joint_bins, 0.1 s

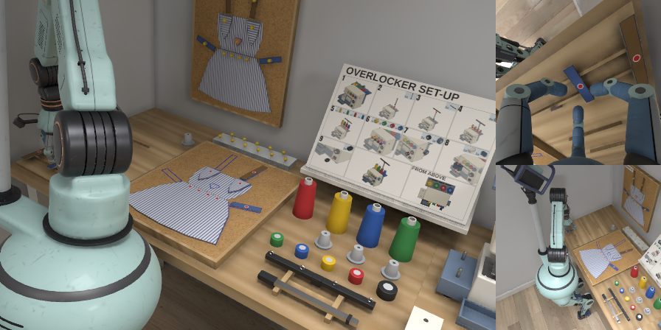R joints -61 33 114 -15 30 47, 194 397 23, 0 -1 -100, 89 45 0, 38, tips 0 -27 133, 24 14 133, -24 13 133. Torso joints 262. Base. Camera -525 -574 668, 78 40 -49, 50 -86 9

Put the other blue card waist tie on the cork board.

129 131 128 127 125 127 69 128 128 128 128 128 128 128 128 128 128 128 128 128
